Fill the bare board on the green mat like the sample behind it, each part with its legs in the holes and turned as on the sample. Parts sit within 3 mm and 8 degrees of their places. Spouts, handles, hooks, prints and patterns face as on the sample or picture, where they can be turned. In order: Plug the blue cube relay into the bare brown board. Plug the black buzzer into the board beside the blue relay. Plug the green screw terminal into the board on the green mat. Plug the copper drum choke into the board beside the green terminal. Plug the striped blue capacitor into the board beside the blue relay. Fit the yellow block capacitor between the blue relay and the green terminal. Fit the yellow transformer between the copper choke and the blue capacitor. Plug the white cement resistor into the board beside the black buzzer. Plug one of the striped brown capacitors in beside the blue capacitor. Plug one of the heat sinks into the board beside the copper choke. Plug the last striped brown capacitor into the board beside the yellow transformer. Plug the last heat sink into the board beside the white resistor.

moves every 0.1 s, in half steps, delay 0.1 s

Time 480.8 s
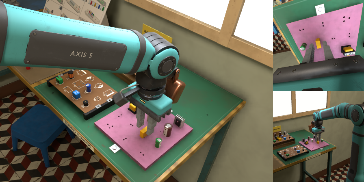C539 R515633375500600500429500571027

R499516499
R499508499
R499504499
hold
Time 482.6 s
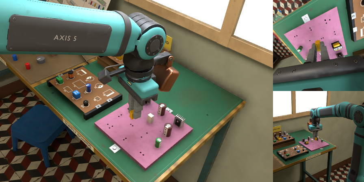C539 R502623383500600500455501589012

R384498578502584501500
R383498577502584501500
R384498578502586500500
R382498577502586502500
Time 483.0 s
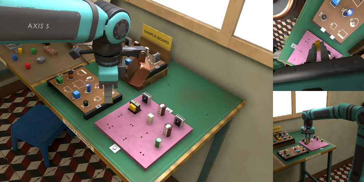C539 R483623396501600500503500600012

R382498578500586502500
R385500577500584502500
R388500574501580502500
R399506568501574502500
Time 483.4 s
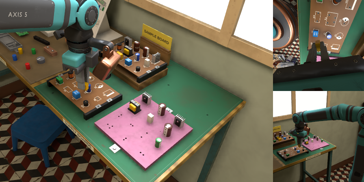C539 R464623410501600499550500586012

R424520549501554502500
R454536529501534502500
R479540513
R493532504
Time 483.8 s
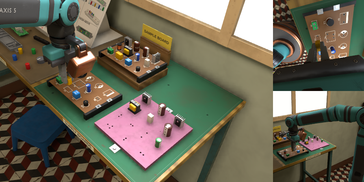C539 R453628416500600500571500571012

R499518499
hold
hold
hold
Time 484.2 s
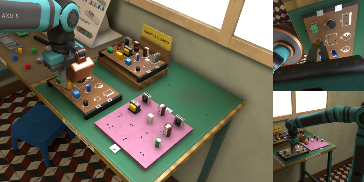C539 R453631416500600500571500571012

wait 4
R500498497
hold
hold
hold
R499500499
R500504500
R500508500
R500510497
R500510497
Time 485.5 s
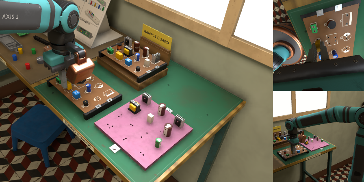C539 R454632417500600500571500571012

R500508497
hold
hold
hold
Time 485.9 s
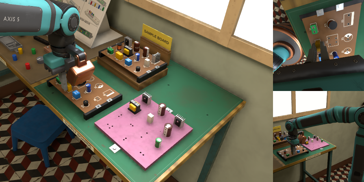C539 R453633416500600500571500571012

R500500497500500500512
hold
hold
hold
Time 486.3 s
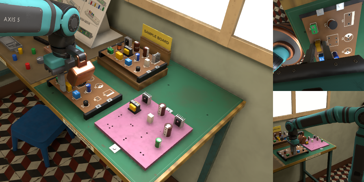C539 R453633416500600500571500571024

R499496499
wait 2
R500480500
R501462499
R511448494501492499500
R525448489500480500500
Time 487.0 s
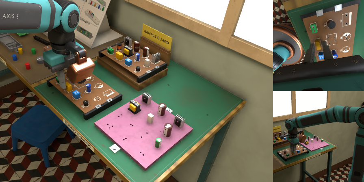C539 R454629416500600500570500571024

R552464482500456500500
R579480474500434500521
R597494468500416500500
R606496465500410500500
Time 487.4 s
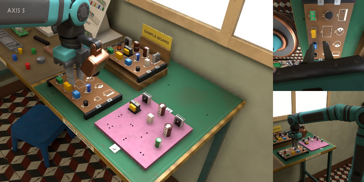C539 R465624413499600500543500590045

R609498464499408498500
R610498463499408498500
R611498462500408498500
R611498462502408498500
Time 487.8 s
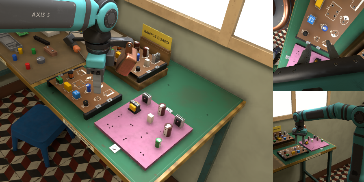C539 R484624407499600500490500599045

R610498463500408498500
R605500464500410498500
R591508469500422500500
R571516475500440500500
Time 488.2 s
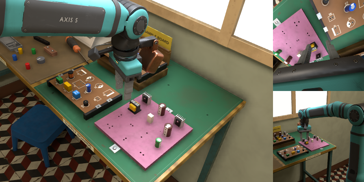C539 R502625401500600500442500581045

R543520484500464500500
R519518493500482497500
hold
R499504499
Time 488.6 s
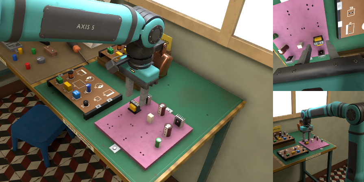C539 R508628399500600500429500570045

R499500499500500500500
hold
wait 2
R497510500
R499520499
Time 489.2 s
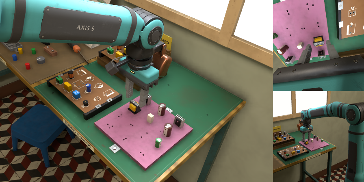C539 R508628399500600500429500570045

R499526499
R499524499
R499516499
R499510499
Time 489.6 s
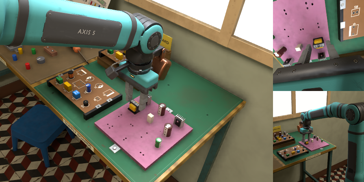C539 R508633399500600500429500570045

hold
R499500499
hold
R499498499500500500460
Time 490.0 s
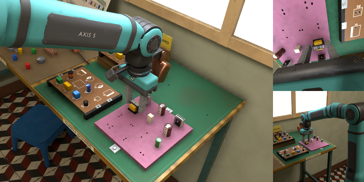C539 R508634399500600500429500570045

R499498499500500500460
R499498499500500500466
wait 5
R499478499
R497458500
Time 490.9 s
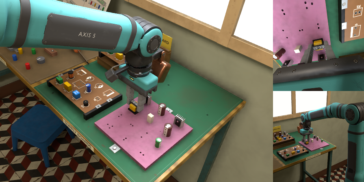C539 R508634399500600500429500570033

R487426504
R472410514
R443412528
R416430544
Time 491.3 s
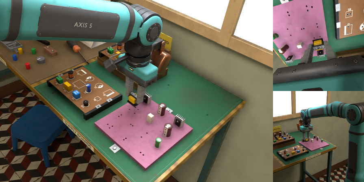C539 R505622401500600500429500570033

R397458555
R387480559
R385492560
R384498559
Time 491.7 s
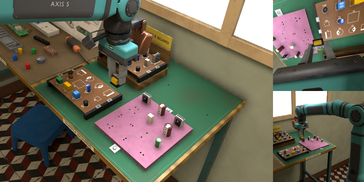C539 R488615410500600499429501570033

R385512560
R388528558
R404552550
R425568538
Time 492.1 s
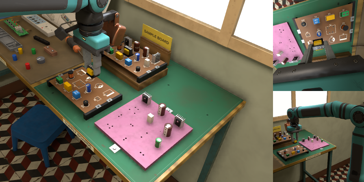C539 R469618420500600499429501570033

R455564522
R477548508
R493524501
hold
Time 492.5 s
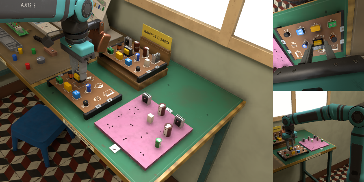C539 R461628424500600499429500570033

hold
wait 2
R500500497
R499502499
R499506499
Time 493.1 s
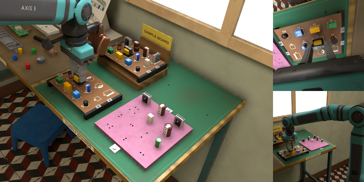C539 R461629424500600500429500570033

R499508499
R500510497
R500508497
R500506497
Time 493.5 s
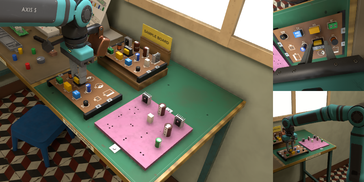C539 R461631424500600500429500570033

hold
hold
R499500499500500500512
hold
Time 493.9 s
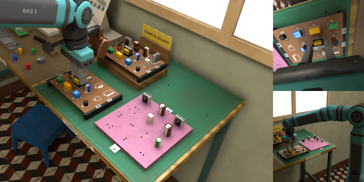C539 R461631424500600500429500570034

hold
hold
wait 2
R500478497
R503460497
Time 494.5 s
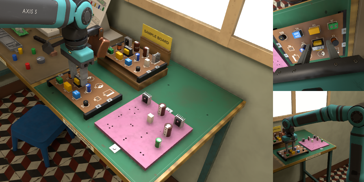C539 R461631424500600500429500570045

R511442492
R527438482
R557454461
R585474444500500500482
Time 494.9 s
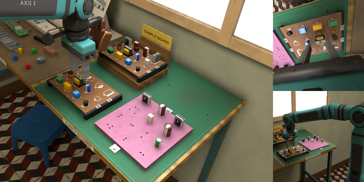C539 R465622422500600500429500570045

R606492431
R613498427
R618498425
R619498424
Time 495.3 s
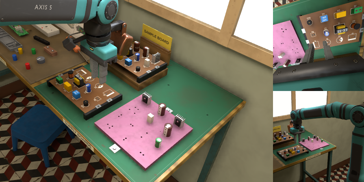C539 R484621410499600500429499571027

R619498424
R618500423
R618500423
R615506425
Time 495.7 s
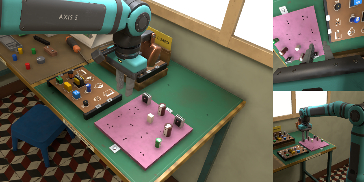C539 R504621398499600500429499571027

R599522435
R578540451
R547542470
R521534484
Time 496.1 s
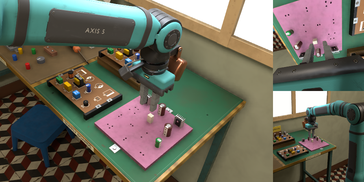C539 R518626388499600500429499571027

R506520494
hold
hold
hold
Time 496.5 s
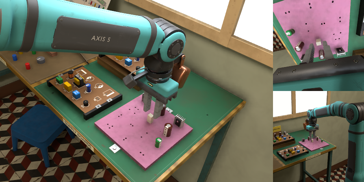C539 R519629388500600500429500570027

hold
hold
R497496500
hold
hold
R497498500
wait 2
R499510499
R499520499
R499528499
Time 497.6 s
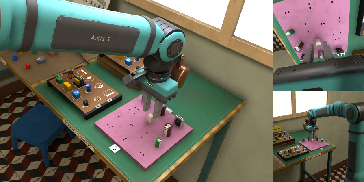C539 R519630388500600500429500570027

R499524499
R496516499
R496508499
R497502500
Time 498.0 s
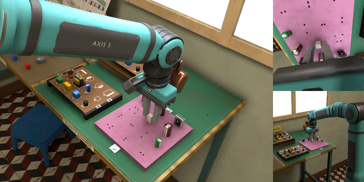C539 R519634388500600500429500570027

R500500500
R500498500501500499473
hold
R499498499
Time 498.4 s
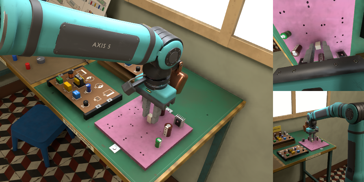C539 R519635388500600500429500570014

R499498499500500500500
hold
hold
R499480499
R497460500
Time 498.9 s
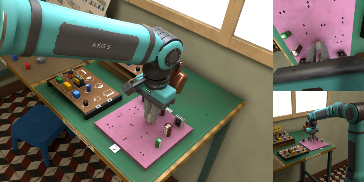C539 R519635388500600500429500570014

R489446503
R475446508
R449460522
R425478535
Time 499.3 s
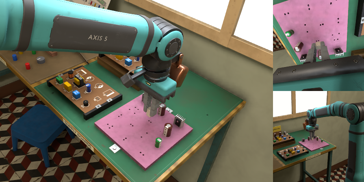C539 R517627389500600500429500570014

R408492544
R402496546
R399498546
R399498546
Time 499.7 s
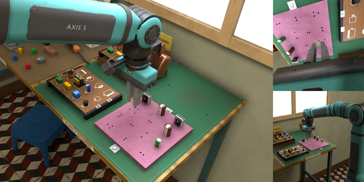C539 R502625396500600500429501570014

R398498545
R401500545
R415508539
R433518529
